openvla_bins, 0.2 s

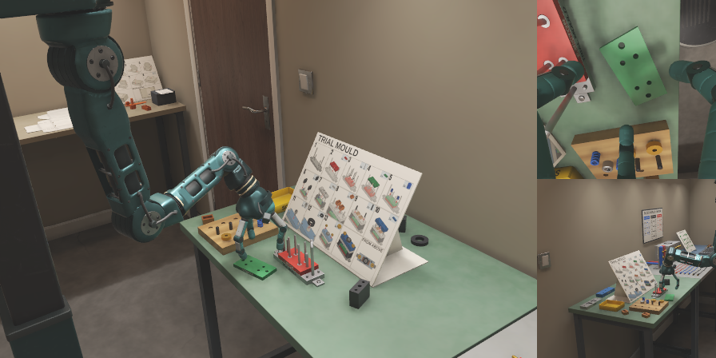R -27 171 1313, 7 92 39, -98 -1 19, 95, tips 0 -56 152, 48 28 152, -49 28 152. Base. Camera 746, -7 -92 -39

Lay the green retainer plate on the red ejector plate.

124 134 136 128 132 130 165 128 128 128 128 128 128 128 128 128 128 128 128
